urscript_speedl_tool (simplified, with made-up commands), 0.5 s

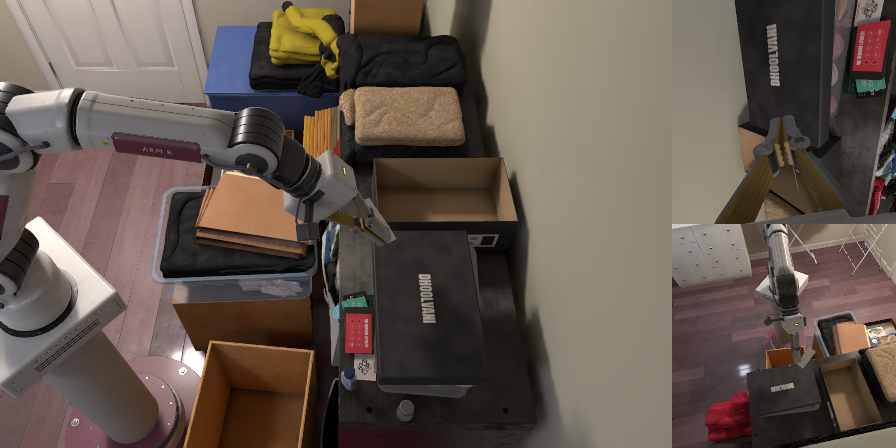R 72 770 532, 65 76 -1, -75 64 -16, 1. Camera 1958, 0 81 58, 100 0 0

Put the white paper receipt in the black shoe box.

speedl(in_tool([-0.163, -0.075, 0.141, -0.03, 0.16, -0.04]), a=5)
rq_move(254)
